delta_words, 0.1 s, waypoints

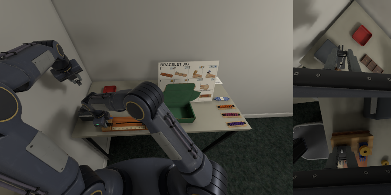R -250 630 314, 0 100 -1, -5 1 100, 17. L -379 404 464, -14 92 37, 77 -14 63, 23. Base. Head -3 50. Camera 689, 0 77 64, 100 0 0

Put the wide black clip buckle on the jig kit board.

R down 2 tipaway 0 open 19 L right 1 ccw 1 close 23 B500501500 E501500
